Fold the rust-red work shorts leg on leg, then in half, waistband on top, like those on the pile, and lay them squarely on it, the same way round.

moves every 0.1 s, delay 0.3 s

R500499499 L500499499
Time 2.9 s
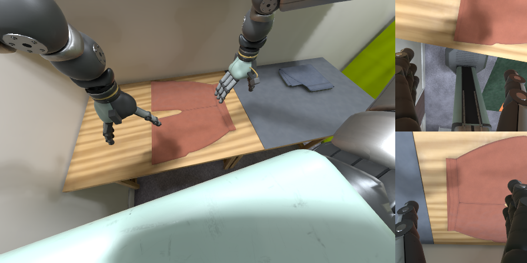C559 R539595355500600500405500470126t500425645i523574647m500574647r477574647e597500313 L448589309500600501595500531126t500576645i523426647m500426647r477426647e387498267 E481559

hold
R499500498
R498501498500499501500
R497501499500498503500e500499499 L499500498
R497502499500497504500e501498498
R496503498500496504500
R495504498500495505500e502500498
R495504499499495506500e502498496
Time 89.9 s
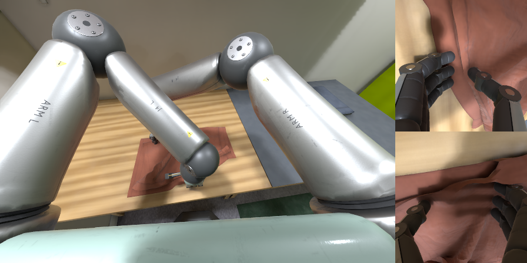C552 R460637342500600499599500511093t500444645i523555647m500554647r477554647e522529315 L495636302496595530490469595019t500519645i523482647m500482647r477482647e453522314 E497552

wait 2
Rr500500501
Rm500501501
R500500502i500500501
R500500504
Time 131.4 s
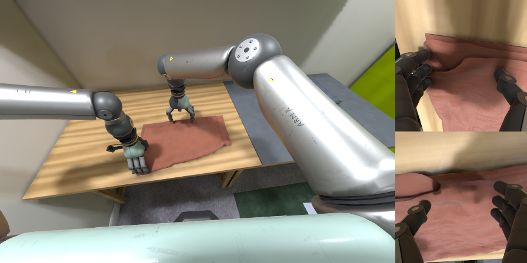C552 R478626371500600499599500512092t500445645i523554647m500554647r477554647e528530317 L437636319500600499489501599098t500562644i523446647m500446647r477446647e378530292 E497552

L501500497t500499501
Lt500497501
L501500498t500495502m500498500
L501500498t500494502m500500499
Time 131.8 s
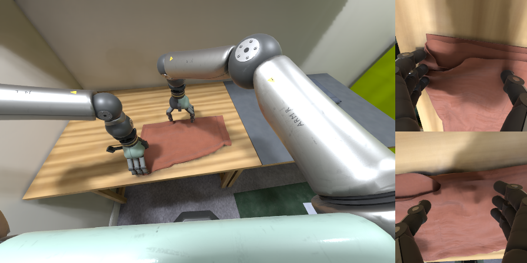C552 R478626371500600499599500512092t500445645i523554647m500554647r477554647e528530317 L437637318500600499489501599109t500570643i523442647m500443647r477442647e378531292 E497552

L501500497t500489502i500502500m500502500r500502500
L501500497499500500500t500486503i500504501m500505501r500504501
Lt500484503i500505501m500505501r500506501
L501501498t500489501i500504500r500504500
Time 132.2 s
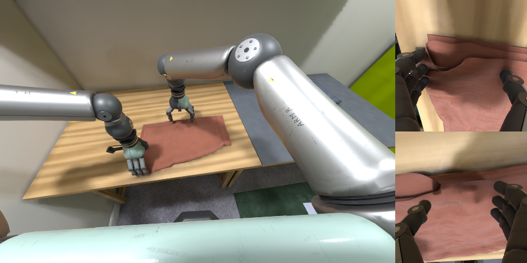C552 R478626371500600499599500512092t500445645i523554647m500554647r477554647e528530317 L437637318500600499489501599107t500567644i523442647m500443646r477442647e378531292 E497552

L501501497t500493501i500501500m500501500r500501500
Lt500496500
hold
Lt500498500
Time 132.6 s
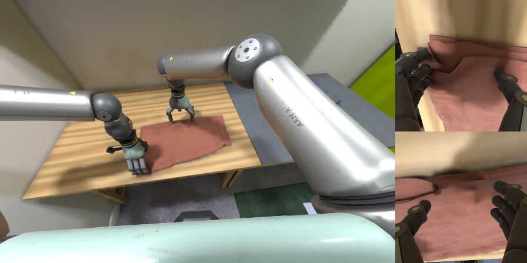C552 R478626371500600499599500512092t500445645i523554647m500554647r477554647e528530317 L438637318500600499489501599093t500558645i523447647m500447647r477448647e378531292 E497552

Li500501499r500500499
hold
L501497499t500495501i500502500m500502500r500502500
L501491499t500495500r500502500
L501486499t500496500i500501500
L501483499500500500500t500499500
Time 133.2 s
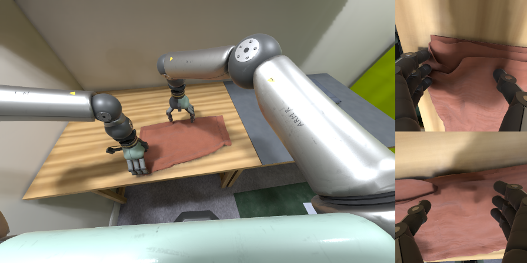C552 R478626371500600499599500512092t500445645i523554647m500554647r477554647e528530317 L438636317500600499489501599092t500558645i523448647m500448647r477447647e378530292 E497552

L501482499t500502500i500497500m500497500r500497500
L501483499
L501490499
hold
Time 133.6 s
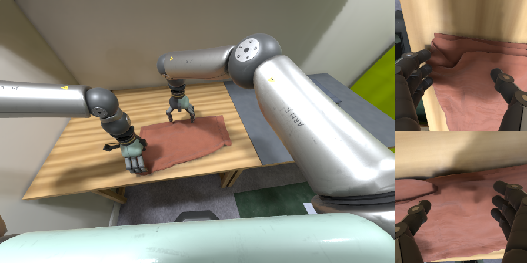C552 R478626371500600499599500512092t500445645i523554647m500554647r477554647e528530317 L438630317501600498489502599088t500555645i523448647m500449647r477448647e377527290 E497552

hold
L506497500500495500500
L511495501500491500500
R502500498 L514494501500489501500
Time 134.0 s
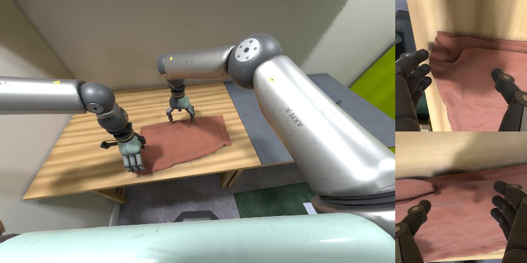C552 R478626371500600499599500512092t500445645i523554647m500554647r477554647e528530317 L438627317500600498489502599092t500556645i523446647m500446647r477446647e377526289 E497552

L515494501500487501500
R502500498 L515494502501486500500
R501500498 L515495502501486500500
R501500498 L516496502501486501500
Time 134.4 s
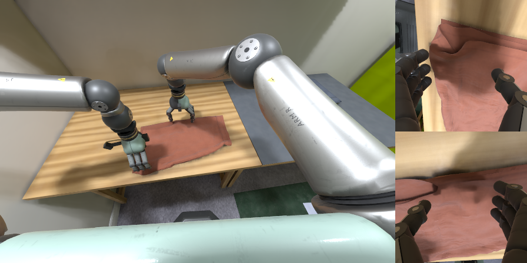C552 R478626371500600499599500512092t500445645i523554647m500554647r477554647e528530317 L443625318500600498473502596092t500556645i523446647m500446647r477446647e380525292 E497552

R501501498 L517496502500485501500
R502501498 L518496502500484500500
R502501498 L518496502500484500500
R502501498 L518497501501484500500e515497510
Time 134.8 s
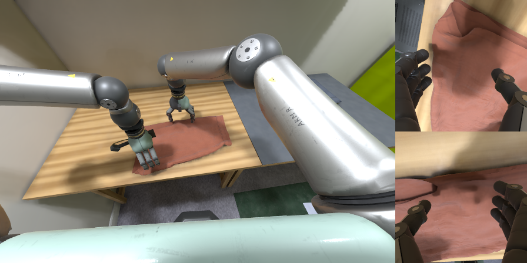C552 R478627371500600499599500512092t500445645i523554647m500554647r477554647e528530317 L449624319500600499452501588092t500556645i523446647m500446647r477446647e386524297 E497552

R502501497 L518498502501483500500
L518498502500483501500
R501500498 L518498502500483501500
R501501498 L518499503501483500500
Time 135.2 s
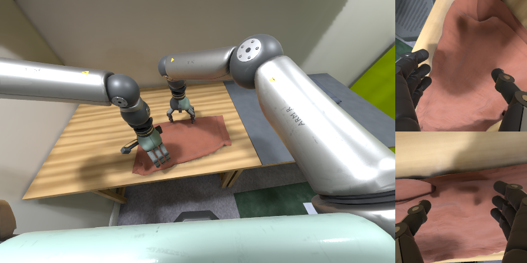C552 R478628370500600499599500512092t500445645i523554647m500554647r477554647e529530318 L457623320500600500432500573092t500556645i523446647m500446647r477446647e392523301 E497552

R502502498 L518501503501483500500
R502501498 L518502502500484500500e517501510
R502501498 L518502502500483500500e520497509
L518502502500483500500e519493507
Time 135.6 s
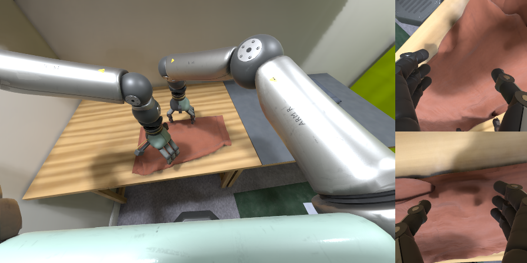C552 R478628370500600499599500512092t500445645i523554647m500554647r477554647e529531318 L465623322500600500415500553092t500556645i523446647m500446647r477446647e398524305 E497552

R502500497 L517503502500484500500e518497507
R502500497 L516504502500485500500e516503508
R502501498 L515505501500485500500
L515506502501485500500
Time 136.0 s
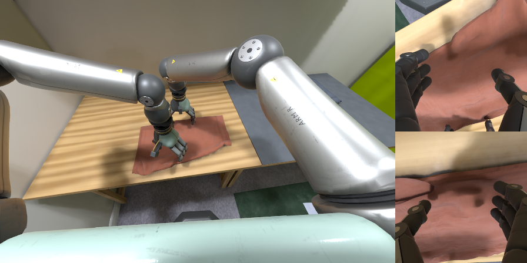C552 R478629369500600499599500512092t500445645i523554647m500554647r477554647e529531318 L472624323500600500405500531092t500556645i523446647m500446647r477446647e406522309 E497552

L515506502501486500500
R501500498501500501500 L514506501500487500500
L512505501500487500500
R502500498 L512506501500488500500
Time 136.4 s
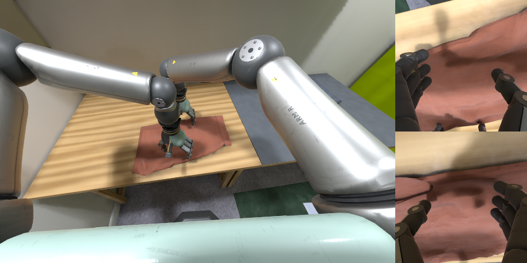C552 R479630369500600499599500512092t500445645i523554647m500554647r477554647e530531318 L478627324500600500400500509092t500556645i523446647m500446647r477446647e412525312 E497552

L510505501500489500500
L506503500
L503500500501498500500
hold
